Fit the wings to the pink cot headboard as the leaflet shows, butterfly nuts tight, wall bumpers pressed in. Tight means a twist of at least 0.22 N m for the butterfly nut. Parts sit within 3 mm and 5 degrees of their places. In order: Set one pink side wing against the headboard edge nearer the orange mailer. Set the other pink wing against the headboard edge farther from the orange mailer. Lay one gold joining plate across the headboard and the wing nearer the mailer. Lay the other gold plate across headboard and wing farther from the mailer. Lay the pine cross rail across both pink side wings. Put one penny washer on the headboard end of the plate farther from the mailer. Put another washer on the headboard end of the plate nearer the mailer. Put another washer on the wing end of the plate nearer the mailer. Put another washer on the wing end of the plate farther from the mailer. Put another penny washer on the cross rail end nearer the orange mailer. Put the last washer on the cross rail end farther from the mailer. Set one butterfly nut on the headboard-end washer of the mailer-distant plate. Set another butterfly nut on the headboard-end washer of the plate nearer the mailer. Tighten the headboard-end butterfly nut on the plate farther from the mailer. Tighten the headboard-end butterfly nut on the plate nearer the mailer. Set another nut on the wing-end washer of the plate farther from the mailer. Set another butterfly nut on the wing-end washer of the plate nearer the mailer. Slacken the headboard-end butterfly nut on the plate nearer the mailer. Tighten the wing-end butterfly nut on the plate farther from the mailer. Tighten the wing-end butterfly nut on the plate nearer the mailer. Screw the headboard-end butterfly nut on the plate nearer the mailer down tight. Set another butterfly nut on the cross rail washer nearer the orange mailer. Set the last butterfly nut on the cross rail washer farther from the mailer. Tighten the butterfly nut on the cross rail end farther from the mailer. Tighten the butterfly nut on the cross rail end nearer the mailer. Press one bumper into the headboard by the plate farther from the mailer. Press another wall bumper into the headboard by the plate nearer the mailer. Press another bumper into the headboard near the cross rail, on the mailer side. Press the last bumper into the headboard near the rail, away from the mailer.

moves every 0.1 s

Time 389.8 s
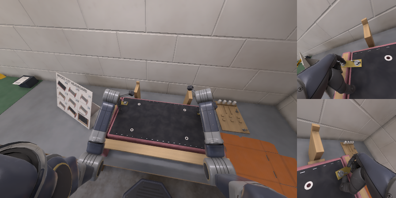C549 R588644356500600500586500551017t517524606i517570608m506544574r490540566l479539559e568623269 L451647368500600500535500406052t515497625i516404625m506456574r490460566l479461559e441629274

L486499492500498500500i500509501
L484499498500498500500i499507501
L484500504500497500500
L487500510i498501500
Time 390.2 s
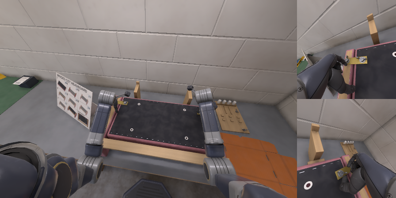C548 R588644356500600500586500551017t517524606i517570608m506544574r490540566l479539559e568623269 L445647367500600500538500408047t515497625i517415626m506456574r490460566l479461559e441629273

L491500513500498500500i497498500
L497500514500497500500i497496500e494493515
L504500515500497500500i497493499
L510500512500497500500i499492499
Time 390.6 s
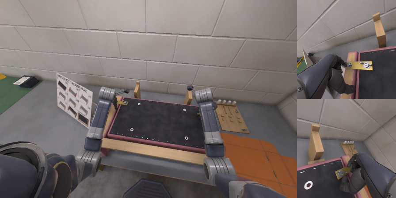C548 R588644356500600500586500551017t517524606i517570608m506544574r490540566l479539559e568623269 L444648373500600500541500409046t515497625i514416626m506456574r490460566l479461559e439627279

L515499509i500491499
L512499505i501494499
L507498502501500500500i502496500
L504498500i503499500
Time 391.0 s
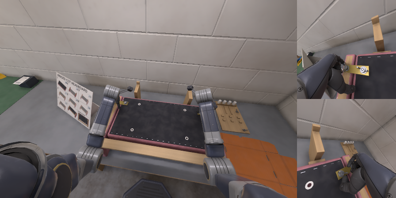C549 R588644356500600500586500551017t517524606i517570608m506544574r490540566l479539559e568623269 L447648375500600500544500410051t515497625i512407625m506456574r490460566l479461559e440626281

hold
Li503502501
Li503502501
L503496500t500499499i502502501
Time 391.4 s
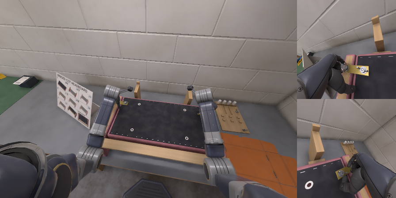C548 R588644356500600500586500551017t517524606i517570608m506544574r490540566l479539559e568623269 L447648375500600500544500410051t515497625i514406625m506456574r490460566l479461559e440626281

L503488500t500497497
L503481500t500496500i501506501r500500499l500499500
L503486500500500500500t500491501i501513501m500500497r500500497l500499498
L501494500500498500500l501500497
